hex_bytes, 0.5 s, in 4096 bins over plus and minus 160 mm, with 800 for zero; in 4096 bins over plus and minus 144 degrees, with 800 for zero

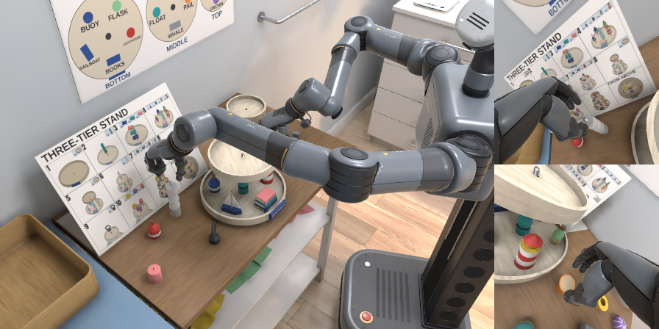R 75 899 1066, 0 100 0, -98 -1 21, 49, tips 17 14 124, 26 79 125, 6 80 124, -13 40 67. L -203 810 849, 0 100 0, 89 0 -46, 40, tips 17 -19 124, 26 -75 125, 6 -75 125, -13 -41 66. Base. Camera 970, 0 68 74, 100 0 0

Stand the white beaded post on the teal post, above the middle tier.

8008008008008008007E38008008008008008008008008008008008007FE7FF97B8008007FC94D800800800800800800800800800800800800800800800
